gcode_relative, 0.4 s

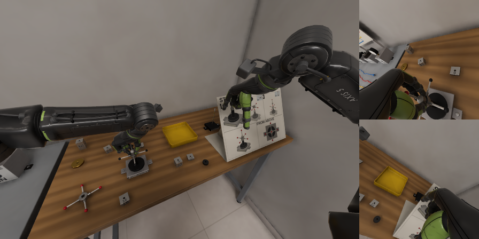R 394 -297 1124, 0 0 -100, 100 0 0, 72, tips 15 -12 123, 15 105 124, 6 44 74, -10 41 67, -22 39 59. L 483 64 964, 0 0 -100, -60 -80 1, 8, tips 15 -35 124, 24 -58 125, 5 -59 125, -10 -43 56, -22 -42 51. Base. Camera 108 -26 1343, 80 -22 -56, -27 -96 0

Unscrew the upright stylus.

T1 G91 G1 X-0.3 Y-0.1 Z0.1 A0.0 B0.0 C0.0 S71.7
T2 G91 G1 X1.3 Y-0.2 Z0.8 A0.1 B-0.1 C45.9 S0.0
